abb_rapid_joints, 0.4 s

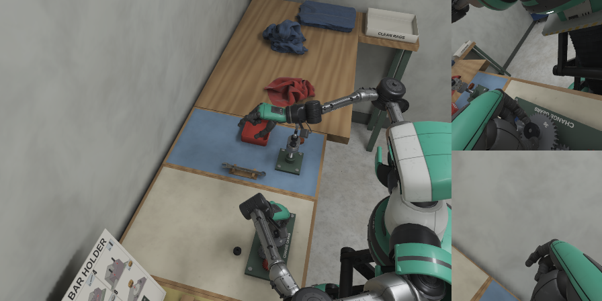R joints 139 80 -122 128 38 -41 66, 564 -241 231, 61 10 -79, 78 13 61, 39, tips 15 9 124, 16 84 126, 6 43 74, -10 40 66, -22 40 60. L joints 107 39 -99 102 131 -70 -72, 402 30 73, 0 0 -100, 59 81 0, 11, tips 16 -29 124, 15 -65 126, 7 -45 63, -10 -43 56, -22 -42 51. Torso joints 225. Base. Camera 404 799 1142, 16 -70 -70, -96 -26 4
T_ROB_R: MoveAbsJ [139.4,80.0,-121.6,127.9,38.0,-40.9,66.5], vmax, fine, tool0;
T_ROB_R: g_MoveTo 39.3;
T_ROB_R: Set_thumb [15.2,9.3,124.5];
T_ROB_R: Set_index [15.6,83.8,125.7];
T_ROB_R: Set_middle [6.2,43.3,73.9];
T_ROB_R: Set_ring [-9.9,40.2,66.1];
T_ROB_R: Set_little [-21.7,39.5,59.6];
T_ROB_L: MoveAbsJ [107.2,38.8,-99.2,101.7,130.7,-70.5,-71.6], vmax, fine, tool0;
T_ROB_L: g_MoveTo 10.8;
T_ROB_L: Set_thumb [15.5,-29.4,124.2];
T_ROB_L: Set_index [15.0,-65.2,125.5];
T_ROB_L: Set_middle [6.6,-45.1,62.6];
T_ROB_L: Set_ring [-9.9,-43.2,55.7];
T_ROB_L: Set_little [-21.7,-41.6,50.6];
Set_torso [225.0];
Set_base [0.0,0.0,0.0];

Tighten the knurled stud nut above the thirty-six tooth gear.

T_ROB_R: MoveAbsJ [139.3,80.1,-121.7,128.0,37.8,-40.8,66.6], vmax, fine, tool0;
T_ROB_R: g_MoveTo 39.5;
T_ROB_R: Set_thumb [15.3,9.1,124.4];
T_ROB_R: Set_middle [6.3,44.0,73.3];
T_ROB_R: Set_ring [-9.9,40.2,66.2];
T_ROB_R: Set_little [-21.5,39.5,59.6];
T_ROB_L: MoveAbsJ [104.8,22.0,-97.0,85.8,130.3,-99.8,-111.1], vmax, fine, tool0;
T_ROB_L: g_MoveTo 0.0;
T_ROB_L: Set_thumb [14.8,-35.5,122.3];
T_ROB_L: Set_index [16.9,-55.0,122.5];
T_ROB_L: Set_middle [6.6,-44.7,63.1];
T_ROB_L: Set_ring [-10.2,-42.6,56.0];
T_ROB_L: Set_little [-21.0,-40.8,51.4];
Set_torso [225.9];
Set_base [0.2,0.0,0.0];
